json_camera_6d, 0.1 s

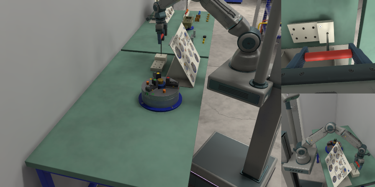R 144 -378 1783, 9 84 54, 27 -54 79, 95. Base. Camera 1679, -4 -84 -55
{"arm": {"position": [0.144, -0.378, 1.783], "rotation": [-0.958, -0.079, 0.277, 0.274, -0.544, 0.793], "gripper": 0.095}, "base": [0.000, 0.000, 0.000]}

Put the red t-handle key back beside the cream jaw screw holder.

{"arm": {"position": [0.143, -0.375, 1.783], "rotation": [-0.957, -0.082, 0.278, 0.277, -0.546, 0.791], "gripper": 0.085}, "base": [0.000, 0.000, 0.001]}
